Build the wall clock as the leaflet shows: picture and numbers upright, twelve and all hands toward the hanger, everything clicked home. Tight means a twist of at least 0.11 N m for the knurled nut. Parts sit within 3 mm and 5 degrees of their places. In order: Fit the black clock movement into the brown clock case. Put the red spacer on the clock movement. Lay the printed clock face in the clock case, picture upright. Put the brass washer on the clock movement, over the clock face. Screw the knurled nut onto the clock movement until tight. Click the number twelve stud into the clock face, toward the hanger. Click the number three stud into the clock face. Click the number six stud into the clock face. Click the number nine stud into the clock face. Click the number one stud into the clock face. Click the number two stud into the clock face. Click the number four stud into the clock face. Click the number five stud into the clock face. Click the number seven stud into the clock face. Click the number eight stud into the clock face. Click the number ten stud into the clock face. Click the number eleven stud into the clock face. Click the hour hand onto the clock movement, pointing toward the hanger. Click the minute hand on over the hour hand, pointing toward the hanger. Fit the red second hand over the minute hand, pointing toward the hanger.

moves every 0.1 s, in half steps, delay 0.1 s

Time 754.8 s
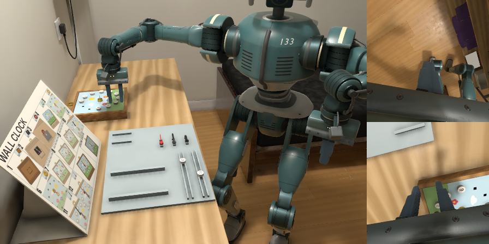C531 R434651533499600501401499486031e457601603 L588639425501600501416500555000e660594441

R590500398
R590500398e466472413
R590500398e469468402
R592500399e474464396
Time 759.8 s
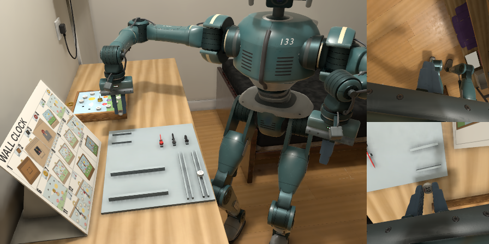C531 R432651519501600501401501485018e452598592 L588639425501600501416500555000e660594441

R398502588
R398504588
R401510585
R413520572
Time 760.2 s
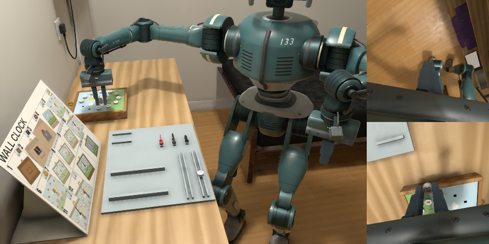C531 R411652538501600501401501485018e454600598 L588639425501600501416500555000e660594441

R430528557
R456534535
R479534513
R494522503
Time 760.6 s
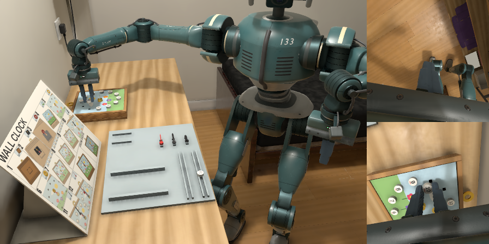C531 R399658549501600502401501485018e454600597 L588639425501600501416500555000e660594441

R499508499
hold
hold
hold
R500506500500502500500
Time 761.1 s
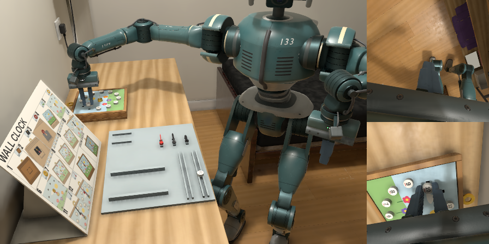C531 R398660549500600502401501485018e454600597 L588639425501600501416500555000e660594441

R500514500
R500518500
R500514500
R500510500
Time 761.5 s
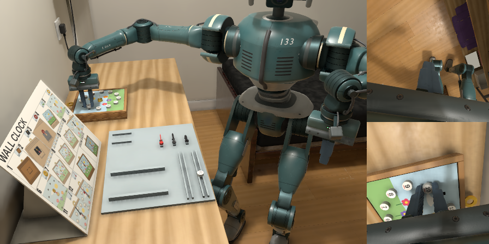C531 R398663549500600502401501486018e454600597 L588639425501600501416500555000e660594441

R500506500
R500504500
hold
hold
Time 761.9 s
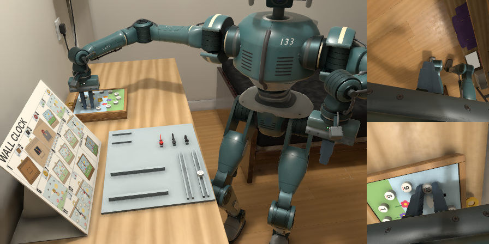C531 R398664549500600502401500486018e454600597 L588639425501600501416500555000e660594441

hold
R500506500
R500512500
R500516500
R500520500
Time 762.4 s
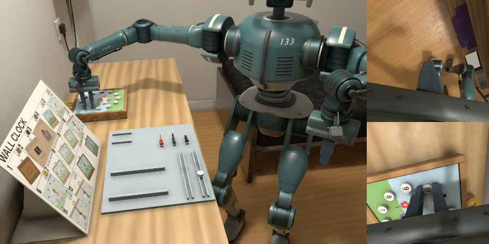C531 R398664549500600502401500486018e454600597 L588639425500600501416500555000e660594441

hold
hold
R500512500
R500504500
R500500500
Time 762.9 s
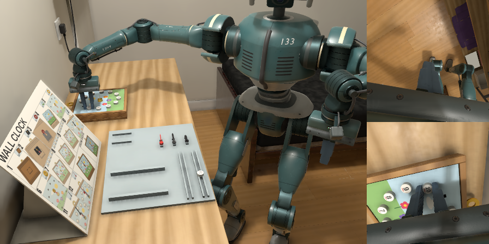C531 R398664549500600502401500486018e454600597 L588639425501600501416500555000e660594441

R500498500
hold
hold
R500498500500500500513
hold
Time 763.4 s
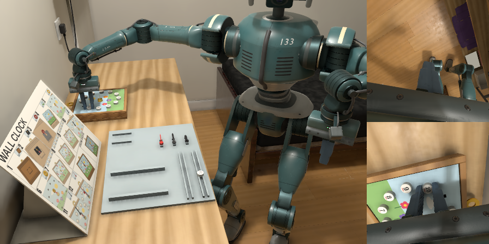C531 R398664549500600502401500486018e454600597 L588639425501600501416500555000e660594441

hold
hold
hold
hold
R500482500
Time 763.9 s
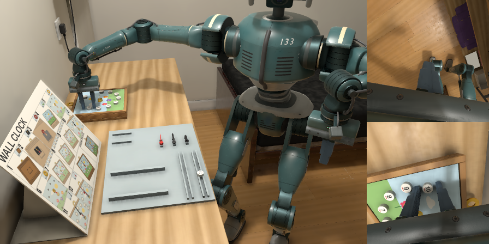C531 R398664549500600502401500486031e454600597 L588639425501600501416500555000e660594441

R504464496
R523450481
R545448460
R571458435
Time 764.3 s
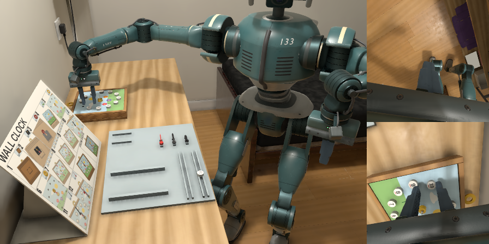C531 R403655544500600502401500486031e454600598 L588639425501600501416500555000e660594441

R591474418
R602488409
R605496406
R607500406
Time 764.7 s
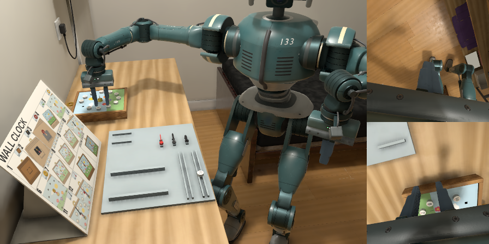C531 R423651526499600502401500486031e453599594 L588639425501600501416500555000e660594441

R606500407
R605500406e481484436 Le501500501
R605500406e481482424
R605500406e483484413
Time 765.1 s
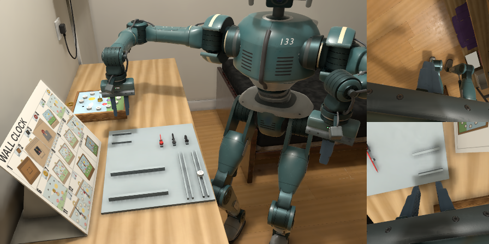C531 R445651506500600502401500486031e448596580 L588639425501600501416500555000e660594441

R603502408e488486401
R602500406e494484398
R605500406e503486385
R606500407e512486385
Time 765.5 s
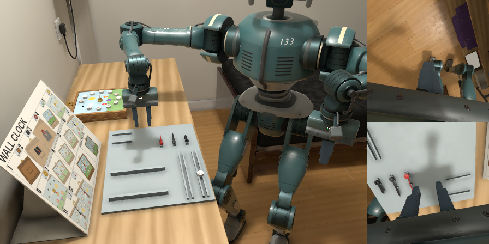C531 R466651487500600502401500486031e447593558 L588639425501600501416500555000e660594441

R605500406
R603498408
R603502408
R603508408
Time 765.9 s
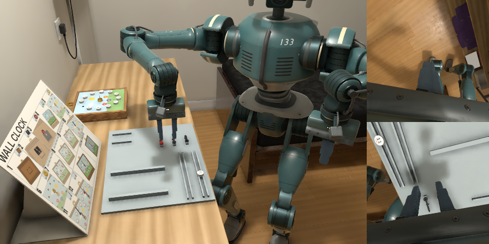C531 R486651470500600502401500486031e451591539 L588639425501600501416500555000e660595441

R598516411
R585532424
R563544441497500500500
R536548465
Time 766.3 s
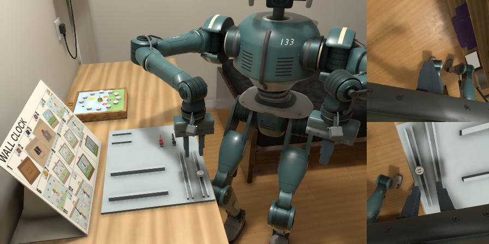C531 R506657451500600502401500486031e466595513 L588639425501600501416500555000e660595441

R514542485
R503526497
R499508499
hold
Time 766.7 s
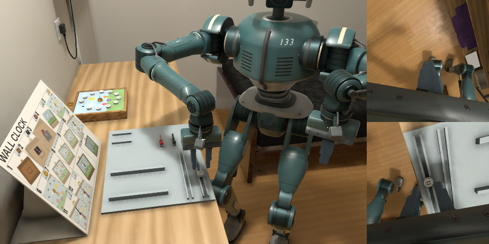C531 R508663449500600501401500486031e468597511 L588639425501600501416500555000e660595441

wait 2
R497514500
R497528500e500508500
R497534500e501506499
R500526500e501508496
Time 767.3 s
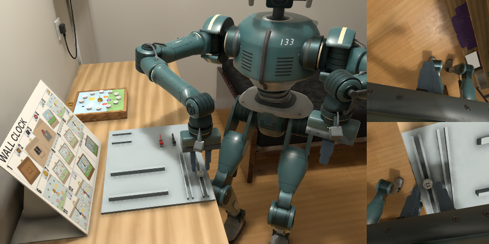C531 R508667449500600501401500486031e468599511 L588639425501600501416500555000e660594441

R501516499
hold
R500500500
hold
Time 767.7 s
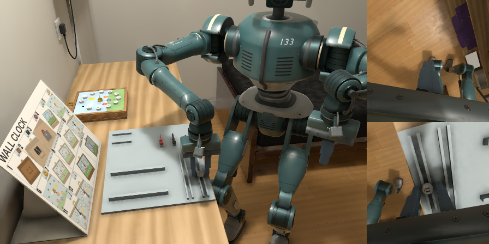C531 R508669449500600501401500486031e468600511 L588639425501600501416500555000e660594441

R500500500500498500469
R500500500
hold
hold
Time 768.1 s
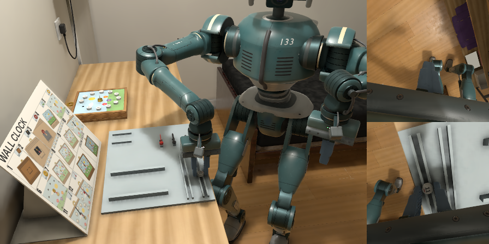C531 R508669449500600501401500485019e468600511 L588639425501600501416500555000e660594441

hold
hold
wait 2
R500482500
R499464501
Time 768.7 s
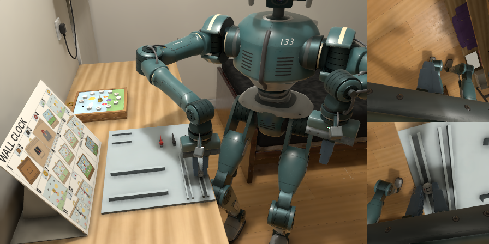C531 R508668449500600501401500485018e468599511 L588639425501600501416500555000e660594441

R488440510
R473428526
R442434550
R417450573
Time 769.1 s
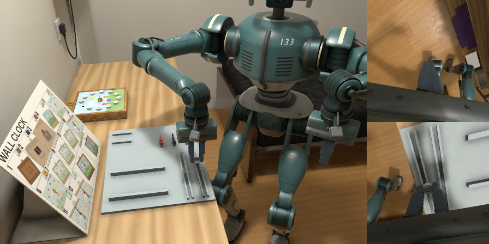C531 R502655455500600500401500485018e462593518 L588639425501600501416500555000e660594441

R402472587
R398488591
R398498591
R397500592e464502620
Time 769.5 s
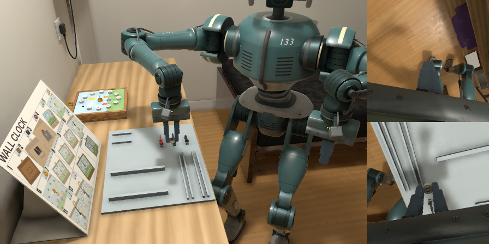C531 R481651473500600500401500485018e450592541 L588639425501600501416500555000e660594441

R397500592e475504617
R395500591e485508615
R395502591e495512608
R398502591
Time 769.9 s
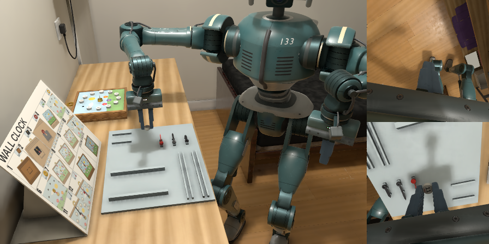C531 R462651490500600501401500485018e447593560 L588639425501600501416500555000e661594441

R398500591
R398500591
R397500590
R397500590
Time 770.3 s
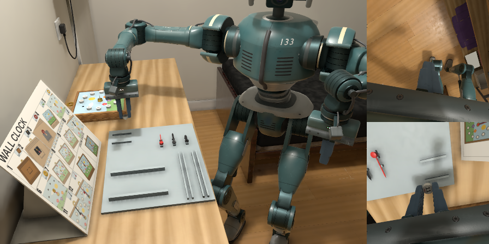C531 R438651512500600501401501485018e450597585 L588639425501600501416500555000e660594441

R398500591
R398500591
R397500592
R397502590
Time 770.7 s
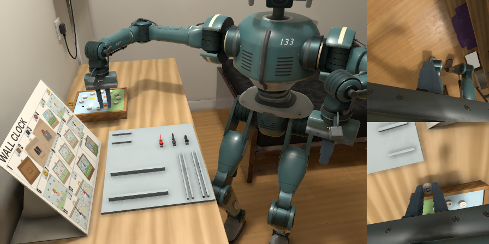C531 R416651531501600501401501485018e453599595 L588639425501600501416500555000e660594441

R397506590
R400510587
R415520576
R431528559
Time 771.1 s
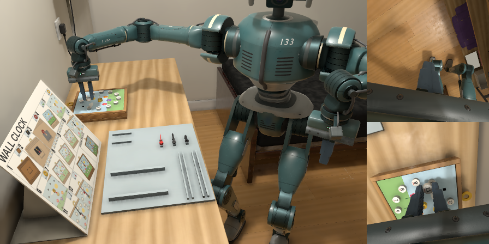C531 R396653549501600501401501485018e454599596 L588639425501600501416500555000e660594441

R456534535
R478534515
R493522504
R499508499
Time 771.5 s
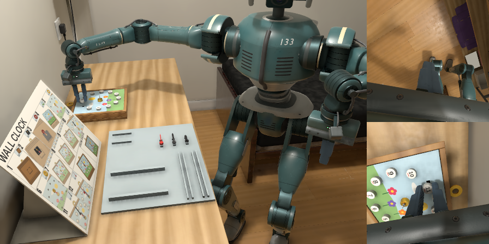C531 R390659555500600502401500485018e453600594 L588639425501600501416500555000e660594441

hold
hold
hold
R500508500500502500500
R500516500
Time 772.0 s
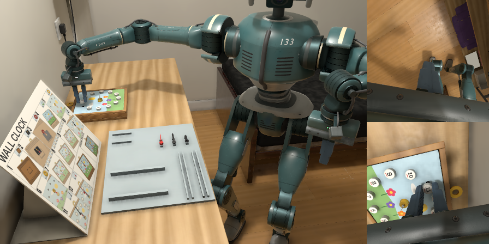C531 R390660555500600501401500485018e453600594 L588639425501600501416500555000e660594441

R500518500
R500514500
R500510500
R500506500
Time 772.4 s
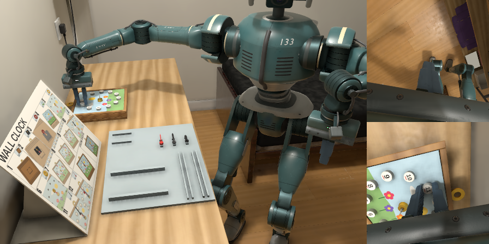C531 R390663555500600501401500486018e453600594 L588639425501600501416500555000e660594441

hold
hold
hold
R500506500
R500514500
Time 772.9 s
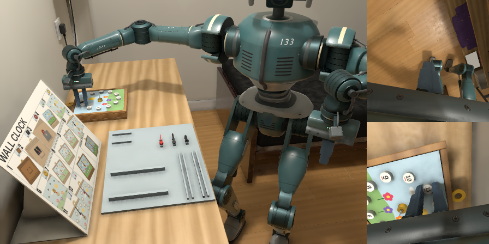C531 R390664555500600501401500486018e453600594 L588639425501600501416500555000e660594441

R500516500
R500522500
R500522500500500497500
hold
